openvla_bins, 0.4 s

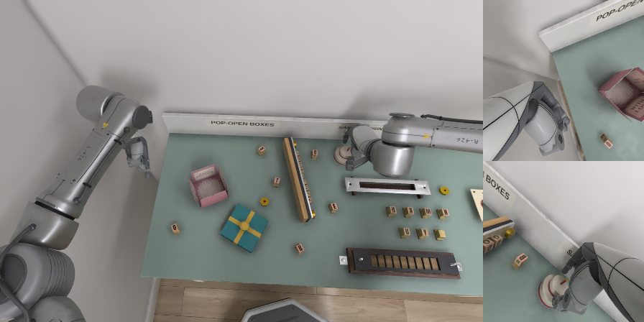R 338 -36 843, 5 34 94, -6 -94 34, 30, tips 13 19 134, 16 83 135, 7 47 81, -11 44 72. L -264 38 736, 19 93 31, 17 28 -94, 0, tips 22 -47 87, 19 -52 134, 7 -47 80, -11 -44 72. Base. Camera 784, -1 -46 -89

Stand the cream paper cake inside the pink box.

128 129 131 128 128 128 69 128 130 128 128 126 128 128 128 128 128 128 128 128 128 128 128 128 128 0 128 128 128 128 128 128 128 128 128 128 128 128 128 128 128
